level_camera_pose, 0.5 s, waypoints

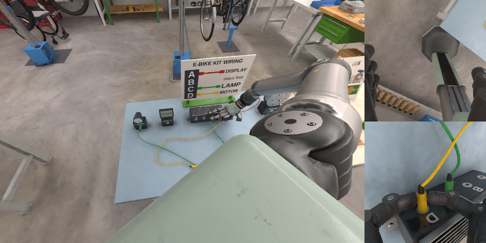R 242 722 538, -56 82 -8, -81 -57 -13, 12, tips 0 -19 128, 23 92 138, 0 10 130, -23 89 140. L -401 246 28, 0 100 0, 78 0 62, 126, tips 0 76 145, 23 -74 147, 0 -74 147, -23 -74 147. Base. Head -38 54. Camera 764, 0 81 59, 100 0 0
R560681385444582492419443487012t500500500i500500500m500500500r500500500 L400562257500600500578500562126t500500500i500500500m500500500r500500500 B500500500 E500500

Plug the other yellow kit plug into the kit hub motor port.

R556674370449586501414449500051t500482505i500507495m500523502r500510492 B500499500
